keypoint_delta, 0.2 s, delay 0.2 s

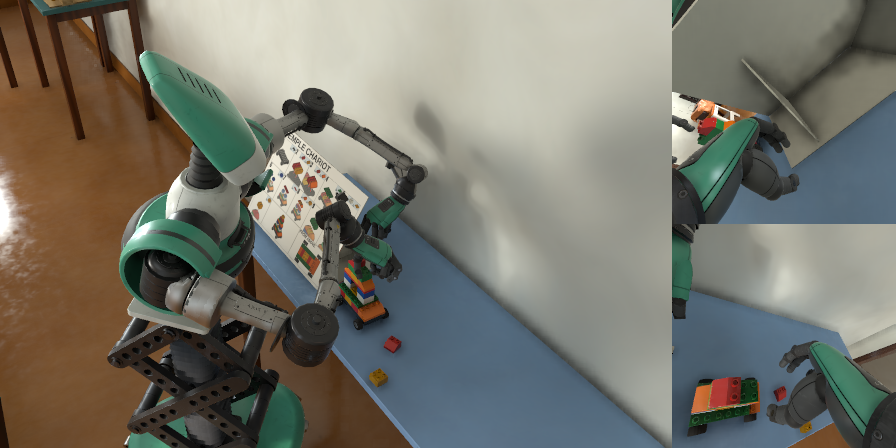R 124 1118 1192, 1 100 1, 100 -1 -1, 58, tips 15 11 124, 24 83 125, 6 83 125, -10 40 64, -21 39 58. L 144 1202 1436, -1 100 1, 88 0 48, 41, tips 15 -19 124, 24 -75 125, 6 -75 125, -10 -40 66, -21 -39 60. Base. Camera 1285, 2 63 78, 100 -3 0

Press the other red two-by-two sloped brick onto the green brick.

R539577434507500539491500455t500500500i500500500m500500500r500500501l500500501 L500500500496500498504500502t500500500i500500500m500500500r500500499l500500500 B500500500
